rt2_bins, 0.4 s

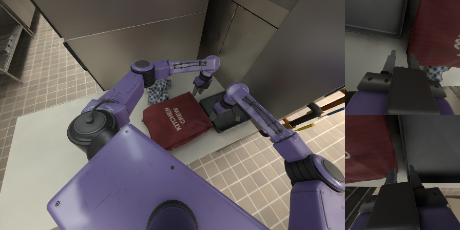R 489 19 86, -14 8 -99, 86 -48 -16, 36. L 584 189 85, -14 8 -99, -86 48 16, 36. Base. Head 36 62. Camera 102 38 677, 38 28 -88, 59 -81 0

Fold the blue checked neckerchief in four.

0 127 128 148 121 117 128 157 127 128 148 121 117 128 156 128 128 128 128 128
